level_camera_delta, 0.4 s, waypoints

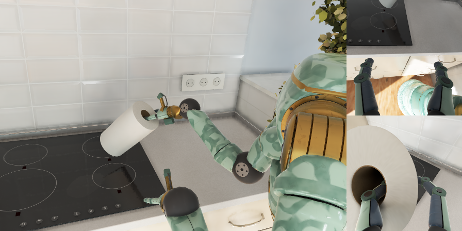R -64 421 911, -81 39 44, 45 -6 89, 21, tips 0 -16 96, 0 16 95. L 16 470 559, -13 58 81, 97 -8 22, 83, tips 0 50 96, 0 -49 97. Camera 640, 3 41 91, 100 -7 0

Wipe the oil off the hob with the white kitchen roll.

R559487555483520479485t500528483i500463471 L500500500500500500500
